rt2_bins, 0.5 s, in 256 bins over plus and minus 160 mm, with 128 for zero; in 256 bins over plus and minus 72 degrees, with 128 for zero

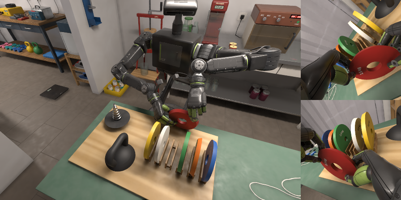R 471 234 60, -20 86 -47, 98 22 -2, 15, tips 15 31 125, 23 63 126, 6 58 126, -10 40 66, -22 39 60. L 460 323 128, 6 34 -94, -98 -15 -12, 4, tips 16 -39 123, 21 -61 126, 7 -55 124, -10 -42 56, -22 -42 51. Base. Camera 941 395 637, -62 -41 -67, -54 84 -1

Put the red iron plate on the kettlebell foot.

0 128 128 128 128 128 128 255 130 146 121 127 118 125 127 120 124 128 128 126 129 128 126 128 128 128 128 128 128 255 127 129 129 128 128 128 127 129 127 128 128 128 128 128 128 128 128 128
